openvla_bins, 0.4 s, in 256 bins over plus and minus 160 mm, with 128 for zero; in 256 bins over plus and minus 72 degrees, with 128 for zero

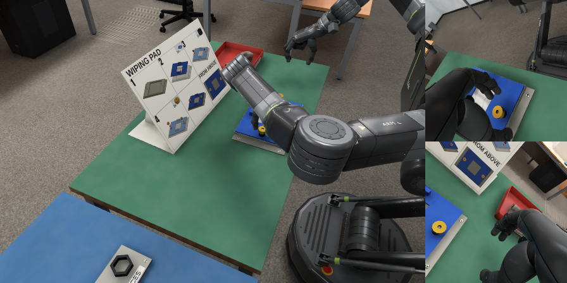R 318 -303 1101, -1 71 70, -92 -28 27, 55, tips 15 11 124, 24 82 125, 6 82 125, -10 40 66, -21 39 60. L 159 -59 895, -1 70 71, -86 36 -37, 56, tips 15 -11 124, 24 -82 125, 6 -82 125, -10 -40 66, -21 -39 59. Base. Camera 720, 0 -71 -71

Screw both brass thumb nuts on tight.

131 124 129 128 129 130 147 128 128 128 128 128 128 128 128 128 128 128 128 128 128 128 123 139 93 128 101 101 148 128 128 128 128 128 128 128 128 128 128 128 128 128 128 128 128 128 128
